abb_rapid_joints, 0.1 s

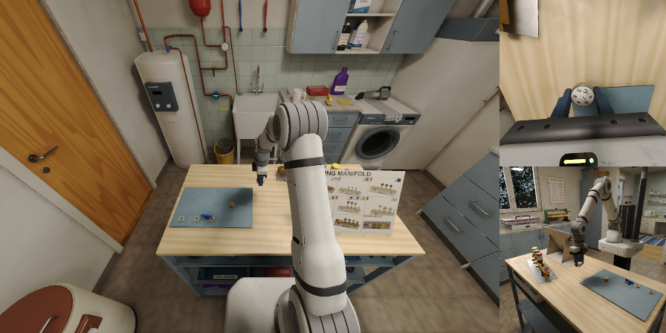R joints -10 38 98 0 44 98, 610 94 112, 0 0 -100, -100 -2 0, 40. Torso joints 575. Base. Head 0 42. Camera 8 150 753, 74 0 -67, 0 -100 0
MoveAbsJ [-9.6,38.0,98.5,0.3,43.7,98.2], vmax, fine, tool0;
g_MoveTo 39.7;
Set_torso [574.9];
Set_base [0.0,0.0,0.0];
Set_head [0.0,42.1];

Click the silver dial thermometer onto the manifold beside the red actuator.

MoveAbsJ [-4.5,39.8,93.7,0.0,46.3,107.9], vmax, fine, tool0;
g_MoveTo 30.2;
Set_base [0.1,0.0,0.0];
